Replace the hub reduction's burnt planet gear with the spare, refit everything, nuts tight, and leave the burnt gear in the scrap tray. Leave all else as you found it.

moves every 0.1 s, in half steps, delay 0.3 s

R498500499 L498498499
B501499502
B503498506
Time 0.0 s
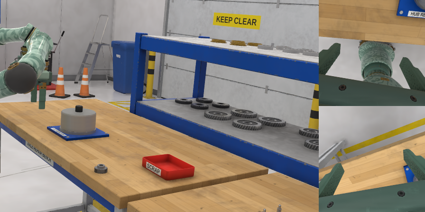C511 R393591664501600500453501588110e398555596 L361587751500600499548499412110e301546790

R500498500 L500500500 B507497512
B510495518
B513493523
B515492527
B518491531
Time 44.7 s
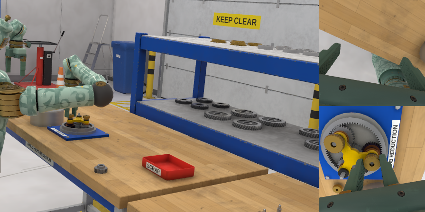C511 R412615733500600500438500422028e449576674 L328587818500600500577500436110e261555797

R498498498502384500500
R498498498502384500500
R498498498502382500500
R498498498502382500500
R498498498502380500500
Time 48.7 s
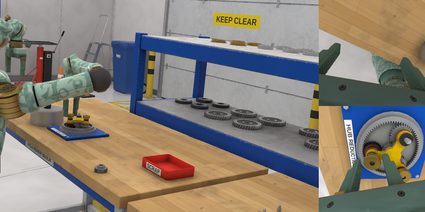C511 R411614733500600500582500557038e447564671 L328587818500600500577500436110e261555797

R498498498498616500500
R498500500498616500500
R500500500500618500500
R500500498500618500500
R498500498498616500500
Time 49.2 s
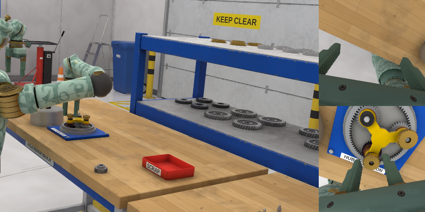C511 R411614733499600500581500442038e448568672 L328587818500600500577500436110e261555797

R498498500498616500500
R500498500498616500500
R500500498498616500500
R498500498498610500462
R498500500500566500500
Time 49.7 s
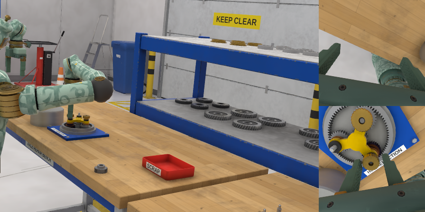C511 R411614733500600500494500400038e449574673 L328587818500600500577500436110e261555797

R498498498500522500500
hold
R498498498500492500500
R498498498500450500500
R498498498500404500500
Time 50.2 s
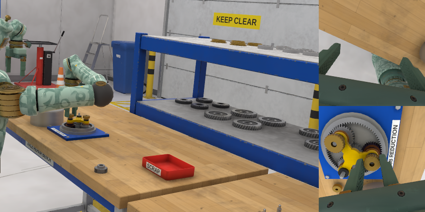C511 R412615733500600501436500423028e449577674 L328587818500600500577500436110e261555797

R498498498500384500500
R498498498502382500500
R498498498502382500500
R498498498502382500500
R498498498502382500500
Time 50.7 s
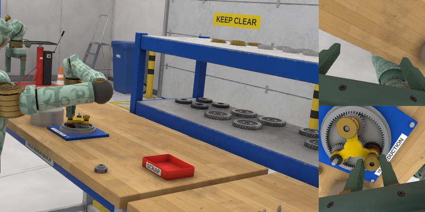C511 R412615733500600500512500401028e449572673 L328587818500600500577500436110e261555797

R498498498502382500500
R498498496502382500500
R498498496502380500500
R498498496500380502500
R498498496500382502500
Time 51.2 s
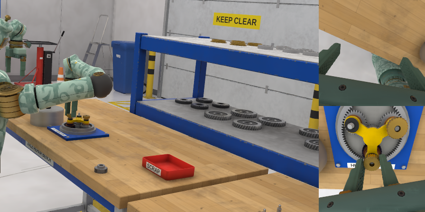C511 R412615733500600500590500457028e448566672 L328587818500600500577500436110e261555797

R498498496500382500500
R498498496500382500500
R498498496500382500500
R498498496500382500500
R498498496500382500500
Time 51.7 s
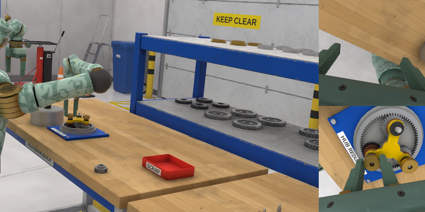C511 R411615733500600500578500563028e447562671 L328587818500600500577500436110e261555797

R498498498500380500500
R498498498500380500500
R498498498500380500500
R498498498500384500500
R498498498500392500500
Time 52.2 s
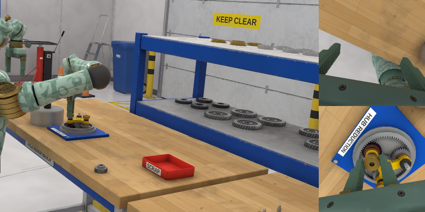C511 R411614733500600500466500594028e446559670 L328587818500600500577500436110e261555797

R498498498500434500500
R498498498500476500500
hold
hold
R498498498500500500510
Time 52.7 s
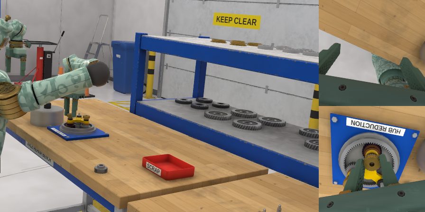C511 R411614733501600500411501547028e445557670 L328587818500600500577500436110e261555797

hold
hold
R500498500
R500498500500510500500
R500498500500550500500
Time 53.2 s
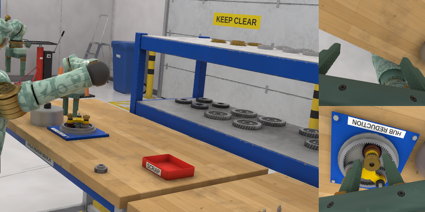C511 R411614733501600500411501546038e445557670 L328587818500600500577500436110e261555797

R500500498500594500500
R500500498500614500500
R500500498500616500500
R498498500500618500500
R498498500500618500500
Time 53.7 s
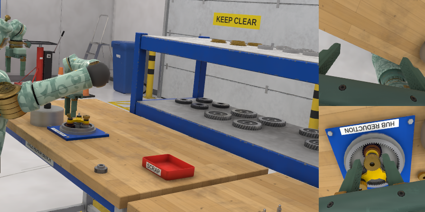C511 R411614733500600499462501593038e446558670 L328587818500600500577500436110e261555797

R500500500500616500500
R500500498500616500500
R500498498500616500500
R498500500500618500500
R498500500500618500500
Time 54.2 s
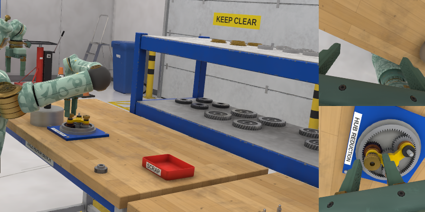C511 R411614733500600500558500581038e447562671 L328587818500600500577500436110e261555797

R498500498498618500500
R500498498498616500500
R500498500500616500500
R500500500500618498500
R498500500498618498500
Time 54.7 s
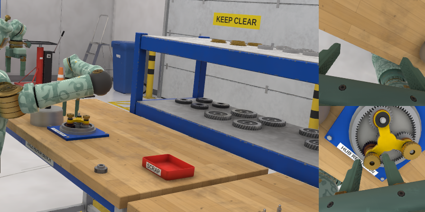C511 R411614733499600500599501483038e448566671 L328587818500600500577500436110e261555797

R498500498498616500500
R500498498500616500500
R500498498500618500500
R498500500500610500462
R498500500500566500500
